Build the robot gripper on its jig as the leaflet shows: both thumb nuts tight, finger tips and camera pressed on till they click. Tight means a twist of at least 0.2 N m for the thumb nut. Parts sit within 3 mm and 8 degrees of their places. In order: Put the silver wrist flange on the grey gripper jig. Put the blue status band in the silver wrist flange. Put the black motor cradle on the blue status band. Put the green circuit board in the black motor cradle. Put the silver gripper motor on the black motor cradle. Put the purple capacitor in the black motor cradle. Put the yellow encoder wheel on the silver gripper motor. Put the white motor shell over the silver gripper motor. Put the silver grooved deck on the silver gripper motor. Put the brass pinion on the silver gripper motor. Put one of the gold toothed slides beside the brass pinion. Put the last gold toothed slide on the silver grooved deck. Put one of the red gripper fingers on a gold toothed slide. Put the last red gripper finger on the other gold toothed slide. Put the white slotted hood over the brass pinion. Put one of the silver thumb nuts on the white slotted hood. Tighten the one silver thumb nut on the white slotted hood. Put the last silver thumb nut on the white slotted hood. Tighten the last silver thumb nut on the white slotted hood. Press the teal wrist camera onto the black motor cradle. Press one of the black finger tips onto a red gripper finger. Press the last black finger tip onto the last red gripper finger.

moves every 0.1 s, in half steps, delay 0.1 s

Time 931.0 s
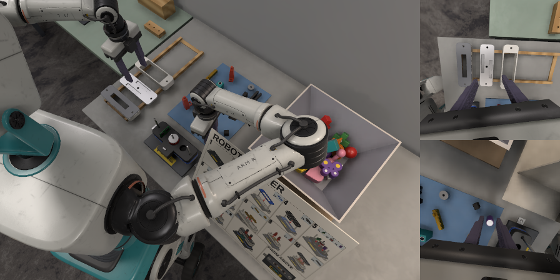C565 R485719355500600500451500413021e536626307 L419695411500600500553500585070e348613392

hold
hold
R500484500
R500466500
R494446497
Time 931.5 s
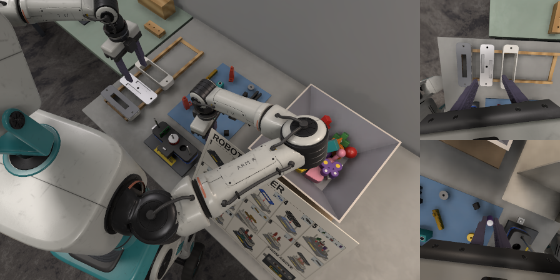C565 R485717355500600500451500413021e536624306 L419695411500600500553500585070e348613392

R485432493500500500500
R477436490
R469448485e493466507
R462458483500498500500e489472513
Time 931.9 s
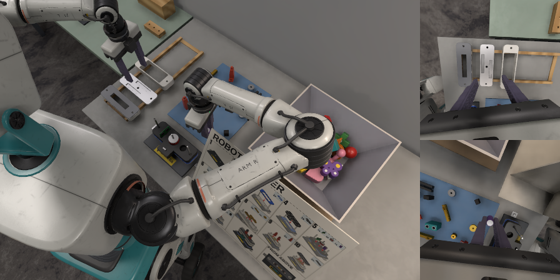C565 R481703353500600500451500413021e536618305 L419695411500600500553500585070e348613392

R456464481
R452472478
R450478478
R450490476498498502500
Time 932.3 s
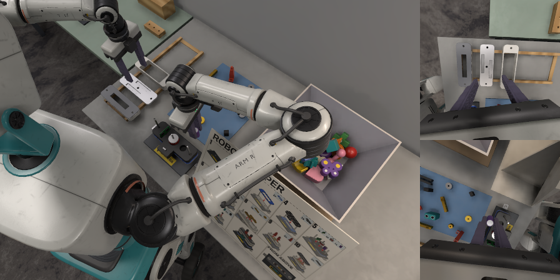C565 R473697349501600501452501412021e534614308 L419695411500600500553500585070e348613392

R452506478
R462532483500498500500
R475554488
R488550495
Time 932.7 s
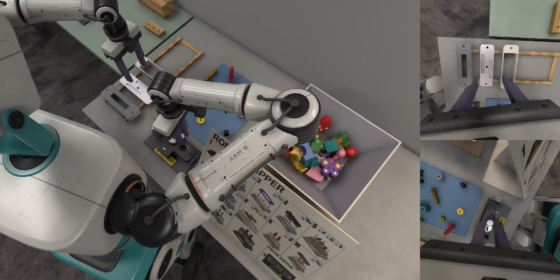C565 R462700344501600500453500412021e529616316 L419695411500600500553500585070e348613392

R498532498500500502500
R500514500e500502500
R502506502
R500502502
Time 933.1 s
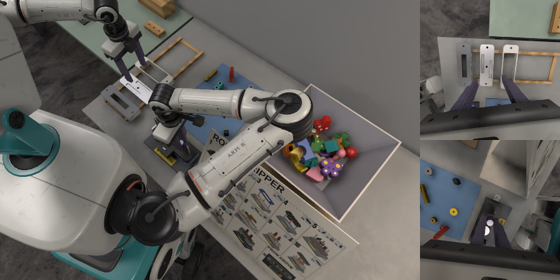C565 R461706343500600500453500412021e529618317 L419695411500600500553500585070e348613392

hold
hold
R500502500
hold
R500500500
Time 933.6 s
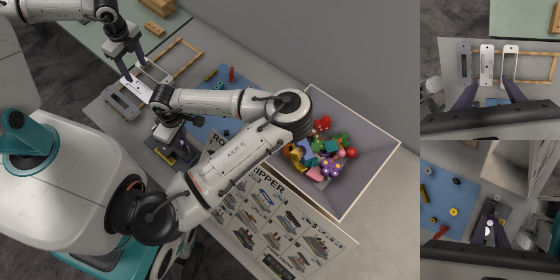C565 R461707343500600500453500412021e529619317 L419695411500600500553500585070e348613392

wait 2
R500506500
R500512500
R500514500
R500514500500498500500
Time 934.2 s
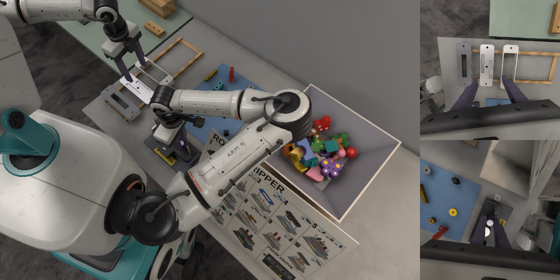C565 R461709343500600500453500412021e529620318 L419695411500600500553500585070e348613392

R500514500
R500512500
R500512500
R500512500
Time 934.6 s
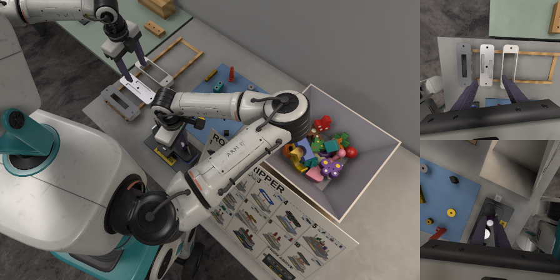C565 R461712343500600500454500411021e528621318 L419695411500600500553500585070e348613392

hold
hold
hold
R500500500500500500514
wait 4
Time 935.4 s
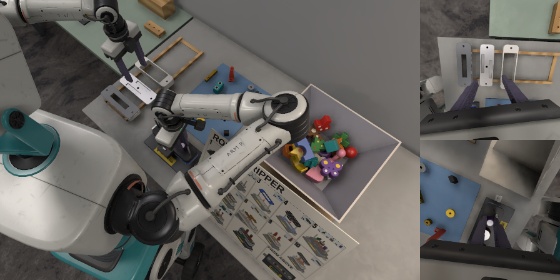C565 R461712343500600500454500411021e528622318 L419695411500600500553500585070e348613392

hold
hold
hold
R500482500
R502464504500500500514
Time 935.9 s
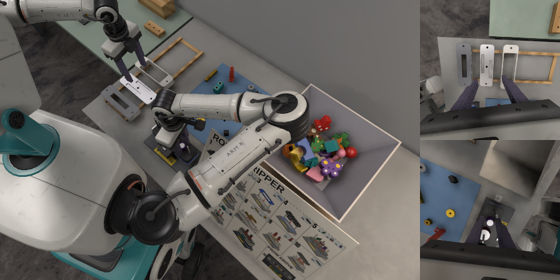C565 R461711343500600500454500411035e528621318 L419695411500600500553500585070e348613392

R512452523500502500500
R522450548
R532466572500502500500
R539490585e493494509
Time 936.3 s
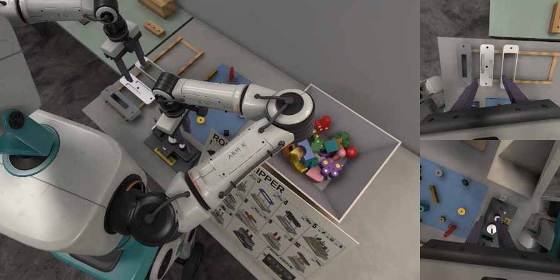C565 R466701353500600500453500412049e529617316 L419695411500600500553500585070e348613392

R539522587500504500500
R537546581
R532560568500502498500
R526564552
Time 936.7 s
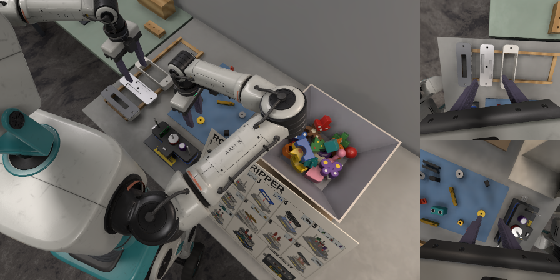C565 R473709371500600499451499413049e526622322 L419695411500600500553500585070e348613392

R514554529502502500500
R505538510
R500520502
hold
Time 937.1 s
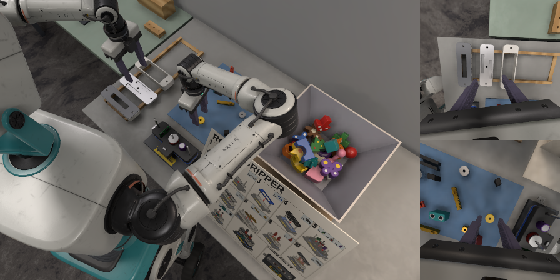C565 R475718375500600499450499413049e524627324 L419695411500600500553500585070e348613392

R500502498
hold
hold
hold
R500512500500498500500
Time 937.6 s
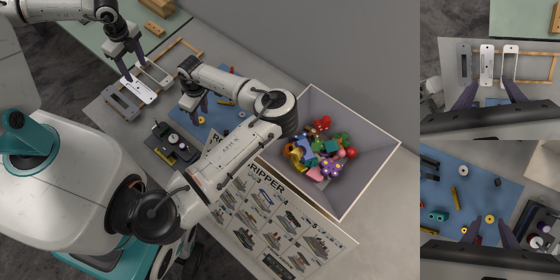C565 R475718375500600500450500413049e524627323 L419695411500600500553500585070e348613392

R500524502
R498526502
R498520500
R500512500
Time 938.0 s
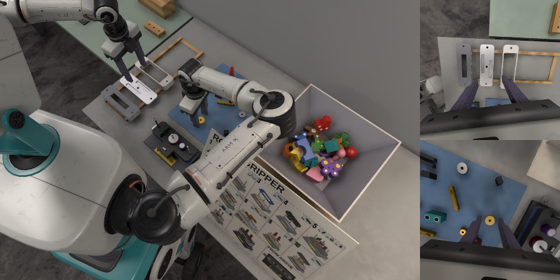C565 R475723375500600500451500413049e524629324 L419695411500600500553500585070e348613392

hold
R500500500
R500500500500500500460
R500500500500500500460
R500500500500500500460
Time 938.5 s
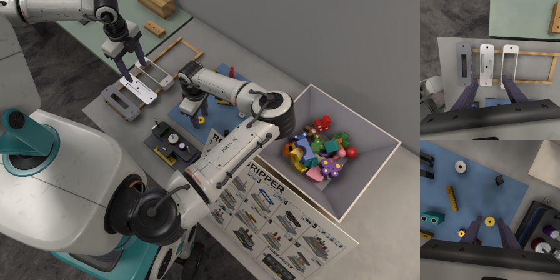C565 R475724375500600500451500413049e524630324 L419695411500600500553500585070e348613392

hold
R500500500500500500460
hold
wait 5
R500482498
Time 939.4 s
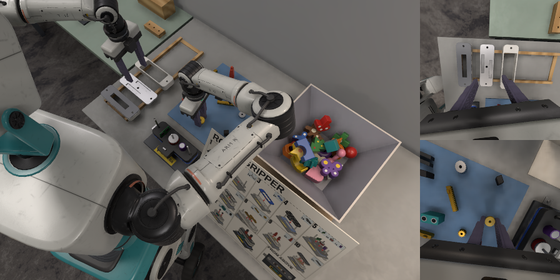C565 R475724375500600500451500413029e524630324 L419695411500600500553500585070e348613392

R498462496
R491454483e509468489
R483456467500498500500
R481458459
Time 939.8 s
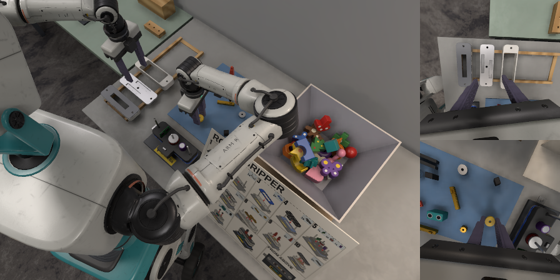C565 R474716372500600500451500413029e525624322 L419695411500600500553500585070e348612392

R478462454
R476462454
R474464454498498500500
R472464456
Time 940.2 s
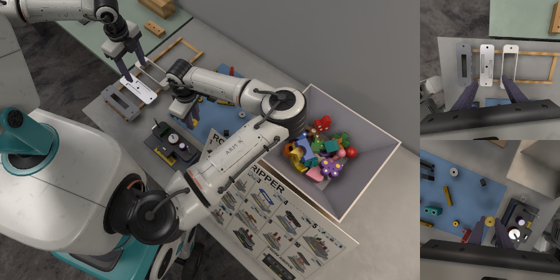C565 R469707362500600501452501412029e528619319 L419695411500600500553500585070e348612392

R469462458
R461462467500498500500
R454466474e479474518
R450474480e474476524
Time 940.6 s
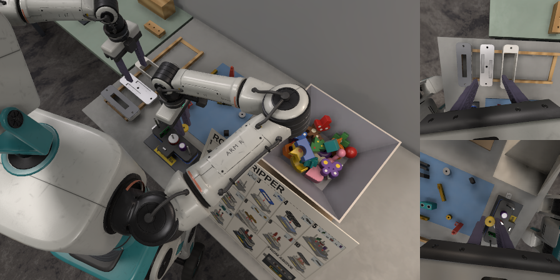C565 R462700354500600501453501412029e527616319 L419695411500600500553500585070e348612392

R453484484
R471504490
R490520497
R498518500500498502500
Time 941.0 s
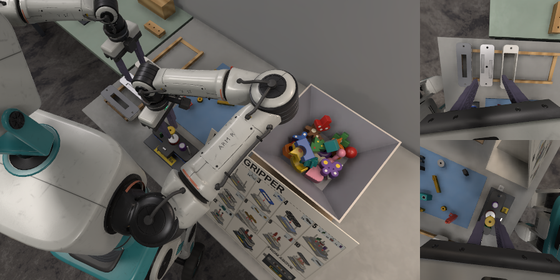C565 R453698351500600500453500412029e521614325 L419695411500600500553500585070e348613392

R500508502
R500504500500500500500
hold
hold
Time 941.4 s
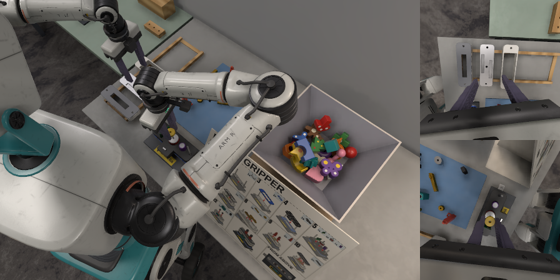C565 R453700351500600500454500411029e522615325 L419695411500600500553500585070e348613392

hold
R500500500
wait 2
R502506500
R502512500
R500514500
R500512500
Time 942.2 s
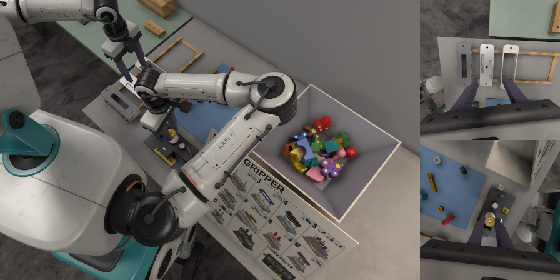C565 R453701351500600500454500411029e522616325 L419695411500600500553500585070e348613392

R500516500
R500522500
R500526500
R500526500
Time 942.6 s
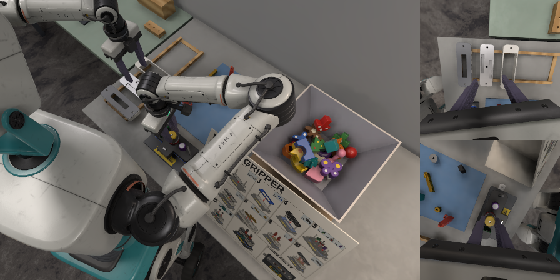C565 R453705351500600500454500411029e521618326 L419695411500600500553500585070e348613392

R500520500
R500512500
R500506500
hold
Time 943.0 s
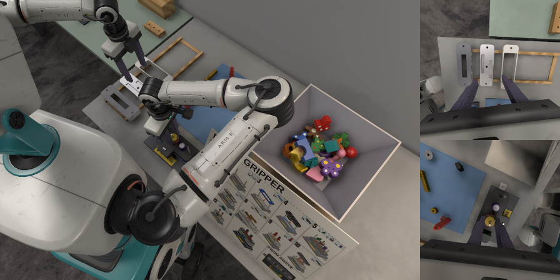C565 R453709351500600500454500411029e521620326 L419695411500600500553500585070e348613392

hold
R500502500498500500513
hold
hold
R500500500
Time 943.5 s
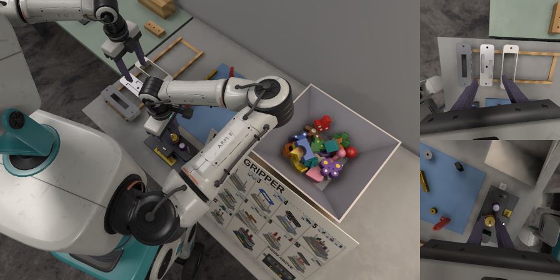C565 R453709351500600499454499411042e521620326 L419695411500600500553500585070e348613392

hold
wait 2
R500482500 L502504506500502500506
R500460502 L505508512500504500500
R501436510 L510512519500506500500
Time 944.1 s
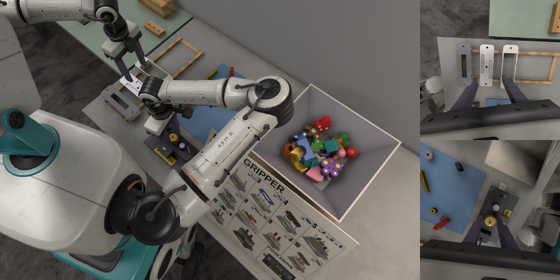C565 R453706351500600499454499411042e521618326 L420696412500600500554500584070e349613392

R502422526e497454492 L512516525500508500500
R507436558 L515522533500510500500
R511460587 L519526539500510500500
R524478600500500500500 L522530542500512500500
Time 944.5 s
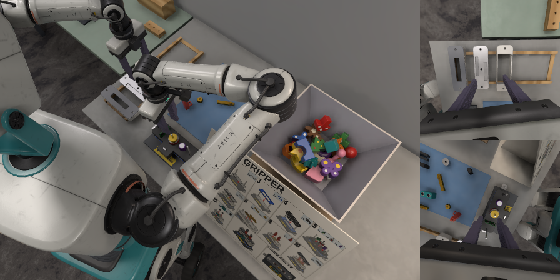C565 R454692360500600500454500411042e519612326 L422700418500600499559500581076e355618393

R538486599 L522530544502514500500
R552486592 L519532539502512500500
R559486587 L515534531502510500500
R559490583 L510532519
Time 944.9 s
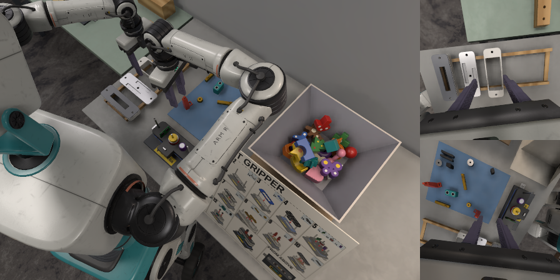C565 R463688381499600499454499411042e516613330 L427707427500600499566501575076e363624393

R554490576 L505528510
R541492557 L502522504
R527496536504500498500 L500512502
R513498517 L498506500
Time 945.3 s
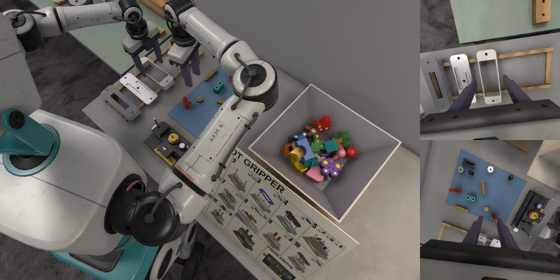C565 R473686396499600499454499411042e513615333 L428712429500600500567500574076e365627393

hold
L500502500
hold
hold
